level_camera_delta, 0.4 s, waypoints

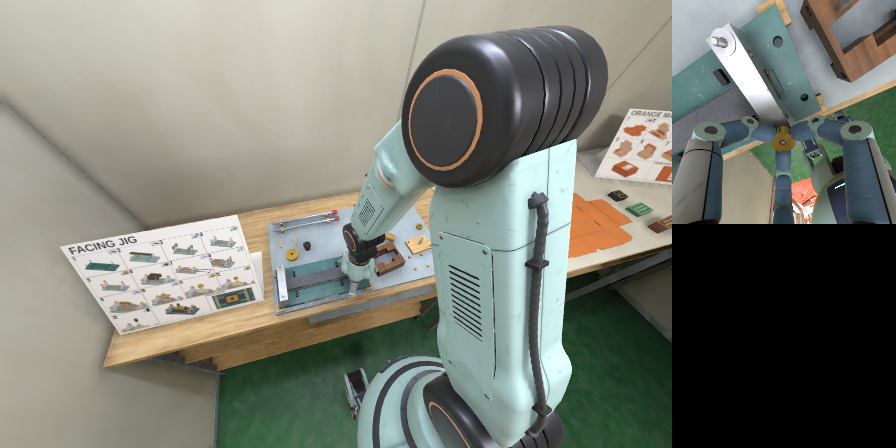R 60 663 290, -1 100 0, 72 1 -69, 19, tips 0 -18 131, 16 7 131, -16 8 132. Base. Camera 734, 0 79 61, 100 0 0

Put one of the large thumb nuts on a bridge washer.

R500501500500481499507t500497500i503501500m497502500 B500500500
